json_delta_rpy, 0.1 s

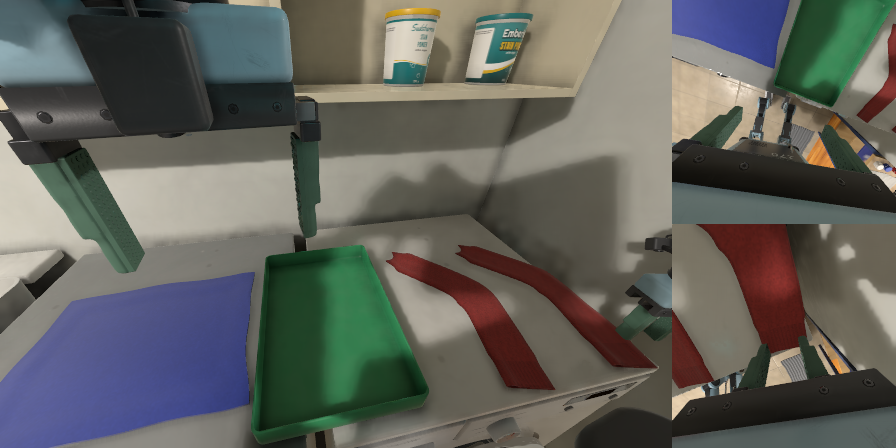R 275 -619 912, 1 -1 -100, -35 -94 0, 40. L 366 4 1205, 0 0 -100, 0 -100 0, 110. Base. Head -18 33. Camera 208 -28 1304, 79 -26 -55, -32 -95 0

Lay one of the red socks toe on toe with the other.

{"right": {"position": {"x": -0.3, "y": -0.2, "z": -2.0}}}
